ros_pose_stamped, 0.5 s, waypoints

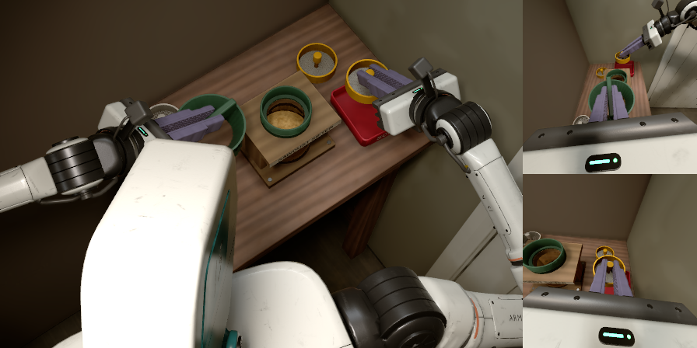R 476 -437 959, 80 11 -60, 14 -99 0, 14. L 443 -141 1058, 30 -77 -56, -93 -37 0, 11. Base. Camera -73 -21 2045, 37 -15 -92, -36 -93 0
right_pose: {position: {x: 0.4758, y: -0.4372, z: 0.9588}, orientation: {x: -0.891, y: -0.062, z: -0.449, w: 0.032}}
right_gripper: {position: 0.0144}
left_pose: {position: {x: 0.4435, y: -0.1407, z: 1.0581}, orientation: {x: 0.732, y: -0.496, z: 0.386, w: 0.263}}
left_gripper: {position: 0.0110}
base: {forward: 0.0000, left: 0.0000, turn_left: 0.000}

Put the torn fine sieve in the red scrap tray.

right_pose: {position: {x: 0.4764, y: -0.4604, z: 0.8955}, orientation: {x: -0.893, y: -0.009, z: -0.450, w: 0.005}}
right_gripper: {position: 0.0000}
left_pose: {position: {x: 0.4434, y: -0.1408, z: 1.0585}, orientation: {x: 0.732, y: -0.496, z: 0.386, w: 0.263}}
left_gripper: {position: 0.0000}
base: {forward: 0.0000, left: 0.0001, turn_left: 0.000}
